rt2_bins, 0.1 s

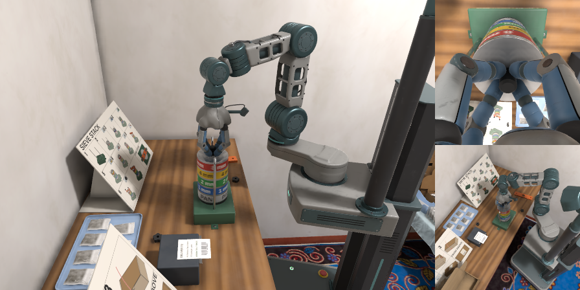R 438 94 1038, 0 0 -100, 49 87 0, 15, tips 0 -16 156, 17 0 156, 0 18 156, -17 0 156. Base. Camera 264 956 1529, 16 -87 -47, -98 -19 2

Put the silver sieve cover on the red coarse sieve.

0 128 128 128 128 128 128 255 128 124 131 133 128 134 128 134 134 122 128 134 128 128 128
